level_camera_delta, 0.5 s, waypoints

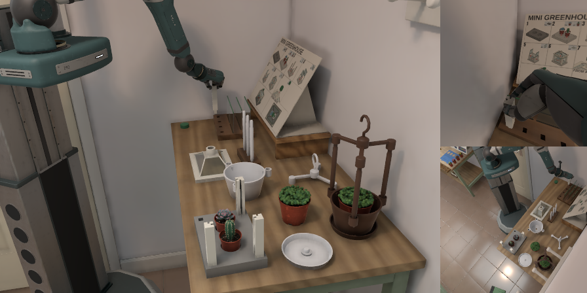R -49 485 1586, -5 76 64, 100 -1 9, 7, tips 15 30 124, 15 61 125, 7 44 63. Base. Camera 652, -2 43 90, 100 5 0

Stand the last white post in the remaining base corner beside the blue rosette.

R461457403502510501493t501506499i501495499m500501500 B500500500
